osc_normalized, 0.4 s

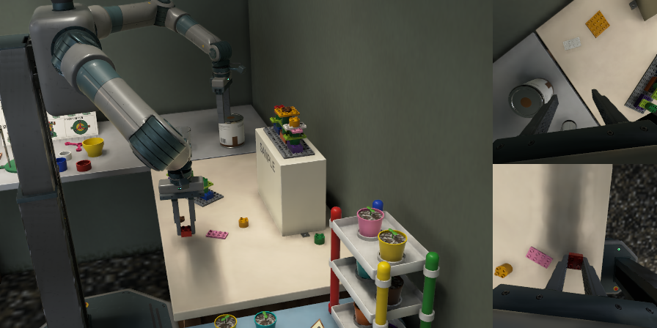R 305 -329 41, 0 0 -100, -98 18 0, 31. L 579 247 178, 0 0 -100, -48 -88 0, 80. Base. Camera 109 -1808 911, 24 88 -41, 96 -28 -5

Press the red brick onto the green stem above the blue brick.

[0.210, 0.486, 0.175, 0.003, -0.001, 0.301, 0.99, 0.000, 0.001, 0.000, 0.000, 0.000, 0.000, -0.24, 0.000, 0.000, 0.000]
